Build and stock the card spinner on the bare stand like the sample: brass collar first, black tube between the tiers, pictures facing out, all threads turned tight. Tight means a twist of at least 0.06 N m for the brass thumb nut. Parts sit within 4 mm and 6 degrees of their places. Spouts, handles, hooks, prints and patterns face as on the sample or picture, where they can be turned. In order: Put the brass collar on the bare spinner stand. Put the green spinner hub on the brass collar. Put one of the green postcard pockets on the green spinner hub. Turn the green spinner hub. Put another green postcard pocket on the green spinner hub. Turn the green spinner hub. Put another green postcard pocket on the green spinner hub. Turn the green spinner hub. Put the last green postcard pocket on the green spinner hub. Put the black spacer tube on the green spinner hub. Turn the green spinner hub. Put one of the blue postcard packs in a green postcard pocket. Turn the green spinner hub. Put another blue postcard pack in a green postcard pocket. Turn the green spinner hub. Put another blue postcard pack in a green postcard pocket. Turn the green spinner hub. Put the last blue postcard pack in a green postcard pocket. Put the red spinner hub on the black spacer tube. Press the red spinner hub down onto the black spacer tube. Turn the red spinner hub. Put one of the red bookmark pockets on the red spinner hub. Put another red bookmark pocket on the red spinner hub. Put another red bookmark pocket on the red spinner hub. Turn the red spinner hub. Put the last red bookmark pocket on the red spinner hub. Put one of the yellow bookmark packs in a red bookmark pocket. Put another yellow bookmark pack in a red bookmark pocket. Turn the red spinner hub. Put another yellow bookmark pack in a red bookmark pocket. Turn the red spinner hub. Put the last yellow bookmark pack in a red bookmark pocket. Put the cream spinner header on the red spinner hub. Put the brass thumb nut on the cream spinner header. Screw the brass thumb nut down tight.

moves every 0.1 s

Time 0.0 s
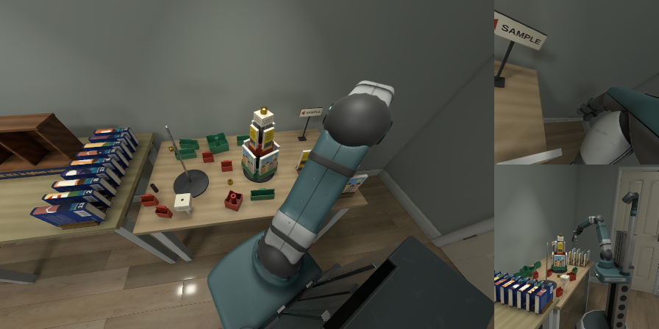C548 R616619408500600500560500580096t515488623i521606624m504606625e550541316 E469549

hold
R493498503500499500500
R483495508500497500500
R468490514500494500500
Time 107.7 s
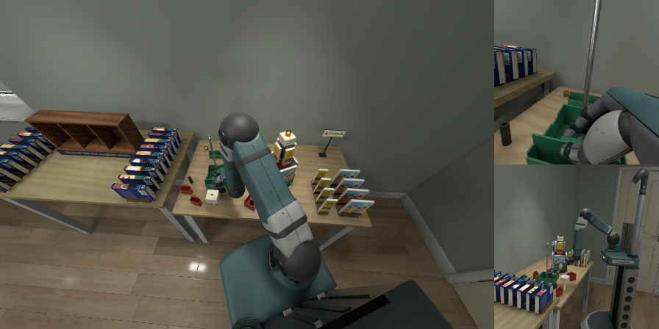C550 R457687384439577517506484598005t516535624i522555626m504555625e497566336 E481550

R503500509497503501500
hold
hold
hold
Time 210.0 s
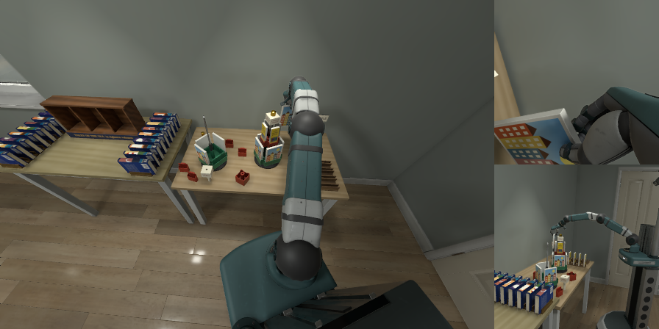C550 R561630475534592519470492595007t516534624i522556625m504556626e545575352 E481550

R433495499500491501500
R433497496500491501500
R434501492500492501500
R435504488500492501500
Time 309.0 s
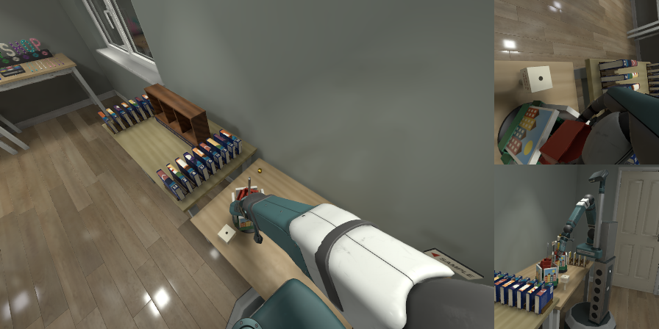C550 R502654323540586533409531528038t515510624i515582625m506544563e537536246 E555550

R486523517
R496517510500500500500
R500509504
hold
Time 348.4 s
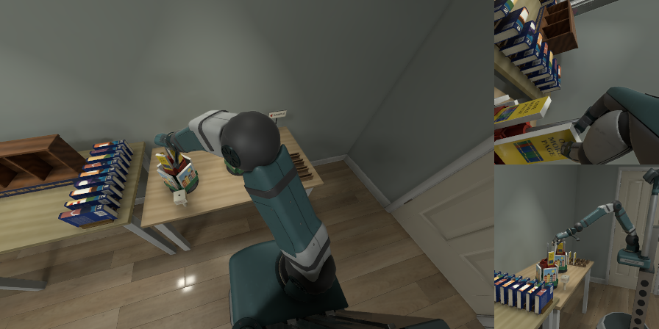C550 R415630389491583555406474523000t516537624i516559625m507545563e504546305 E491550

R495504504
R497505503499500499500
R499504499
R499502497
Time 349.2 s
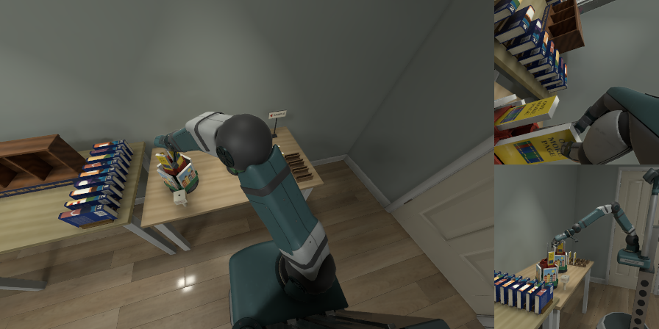C550 R413634389493585553405478524000t516537624i516559625m507545563e501549307 E491550

hold
hold
R501505502498502501500
R501511503497503501500
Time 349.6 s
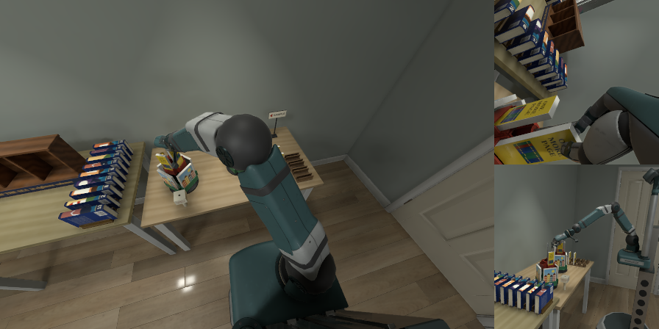C550 R413635390493585552406477525000t516537624i516559625m507545563e501549308 E491550

R501515504496503501500
R502516504496503501500
R502514503497503501500
R502511502498502501500
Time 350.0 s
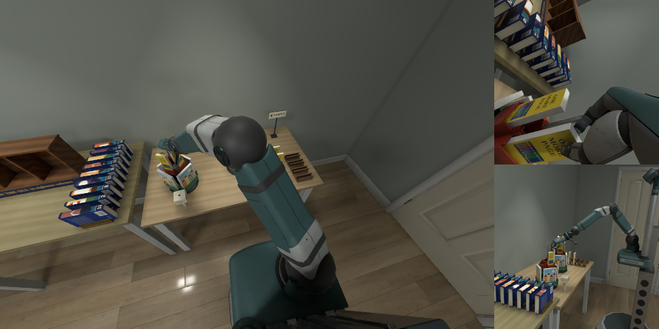C550 R414641391494588548407478530000t516537624i516559625m507545563e499552310 E491550

R501506501
hold
hold
R501501500t500507498i501493498
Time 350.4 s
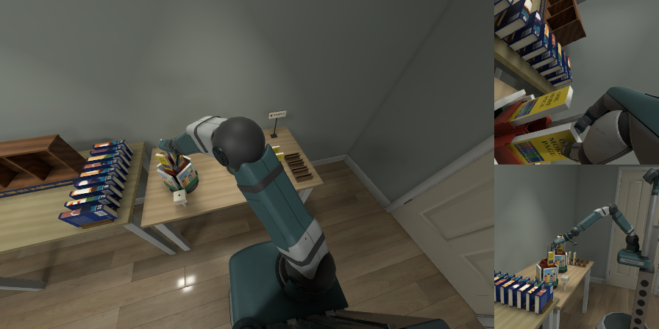C550 R414643391494588547408477531000t515537624i516559625m507545563e499552311 E491550

Rt501500500i500499500
R502501499t500498500i500502500
Rt500496500i500504500
Rt500488500i500511500m500500502
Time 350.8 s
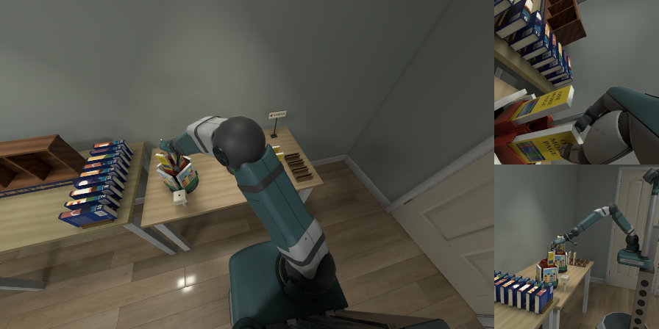C550 R414643391494588547408477531006t515533624i516562625m507545563e499552311 E491550

R501498500t500480500i499519500m500500504
R501489500t500484500i499514500m500500506
R501480497t500491500i500507500m500500506
R503479485502497500500m500500506
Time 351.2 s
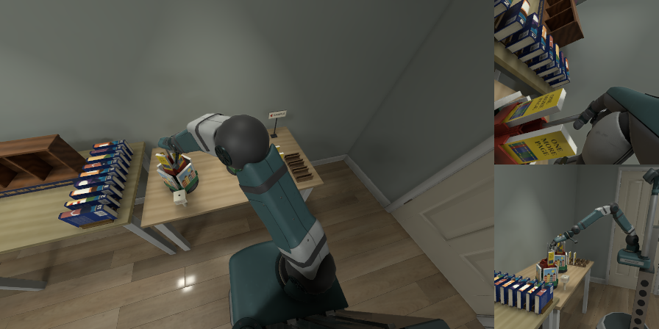C550 R415638390494588547408477531031t515516624i515578625m507545570e500550309 E491550

R502486470504494499500m500499505
R485501462507489497500
R467518463509485496500
R463539475510485496500
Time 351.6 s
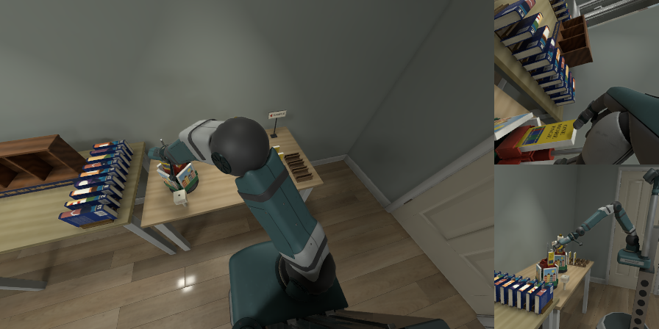C550 R407640376489583555403479512031t515515624i515578625m507544574e500548304 E491550

R471551488510489496500
R486550500508493498500
R496542508505497499500
R499532513503500500500
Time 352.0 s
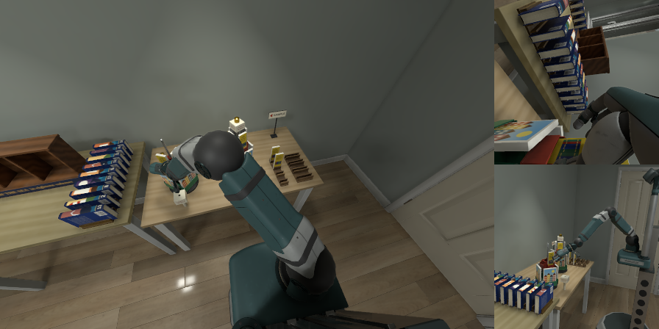C550 R401659377487577562402481502031t515515624i515578625m507544574e489559309 E491550

R497524514501501500500
R492513509500500498500
R488505502499498496500
R486501498499497494500
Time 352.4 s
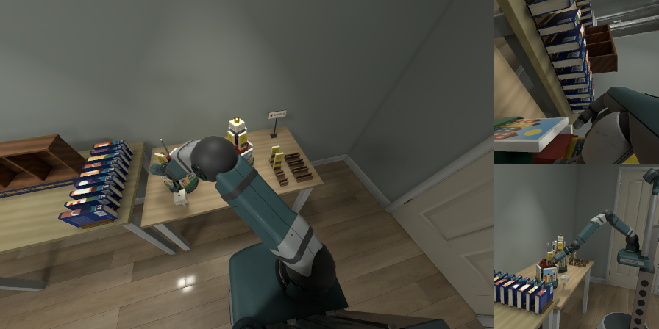C550 R398665380489578562401485501031t515515624i515578625m507544574e485565312 E491550

R486501498499496493500
R486501499499496493500t500501500
R486501499499497494500
R487502500499497494500
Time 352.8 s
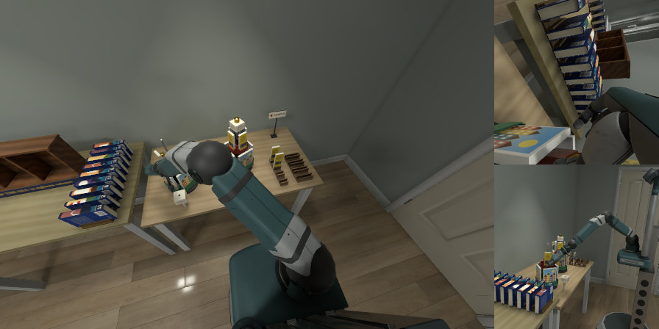C550 R392665380493579560400495496031t515515624i515578625m507544574e482568312 E491550

R488501501499497494500
R489501502499497494500
R489501503499497494500
R489502504499497494500
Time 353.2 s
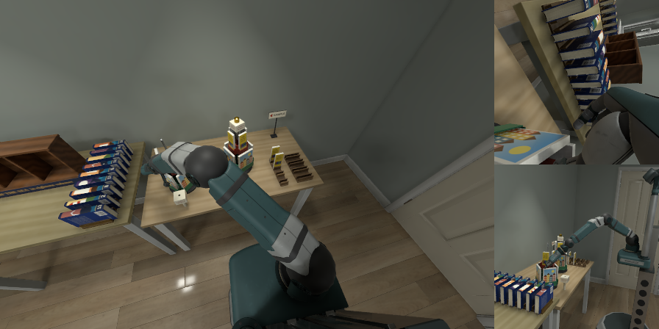C550 R388666381498581559400504491031t515515624i515578625m507544574e479573313 E491550

R489501505499497495500
R491501505499498495500
R492501505499498495500
R493501505499498495500
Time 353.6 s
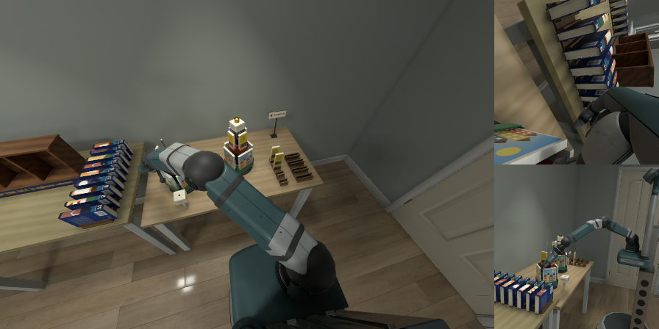C550 R384667383502582558401511488030t515515624i515578625m507544574e477579314 E491550

R493501506499498496500
R494501506499498496500
R495501506499498496500
R495500506499498496500
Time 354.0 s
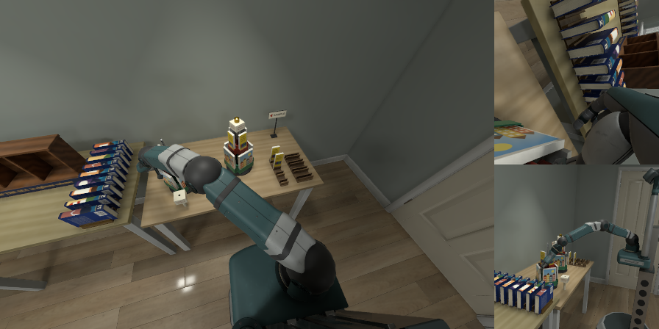C550 R382667385506582557403518485030t515515624i515578625m507544574e475585316 E491550

R496500506499499497500
R497501506499499497500
R497501506500499497500
R497501506500499497500
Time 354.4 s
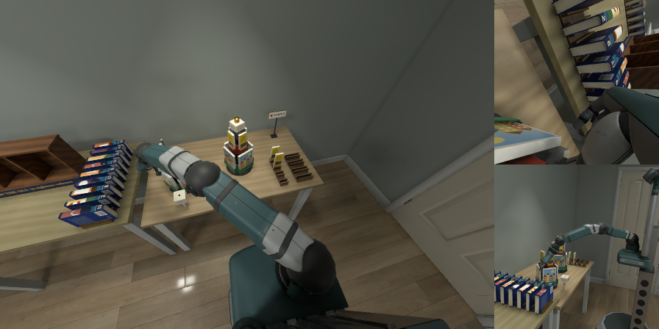C550 R380667387509582556404522483030t515515624i515578625m507544574e473592318 E491550

R498501506500499497500
R499500505500499498500
R499499503500499498500
R498492495
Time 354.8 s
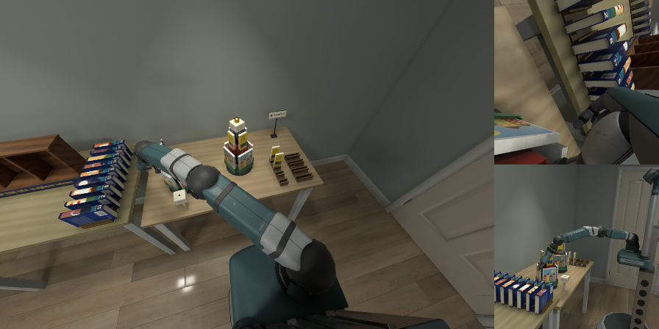C550 R380667389511582556405525482030t515516624i515578625m507544574e472598319 E491550

R498485488500498499500
R498482486500498500500
R498485489
R498492494
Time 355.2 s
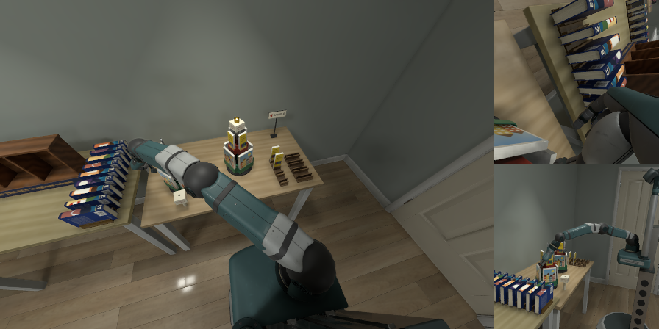C550 R379661384510582556405525480030t515516624i515578625m507544574e472591316 E491550

hold
hold
hold
R501489496t500511500i500489500
R502476492500500501500t500504500i500496500
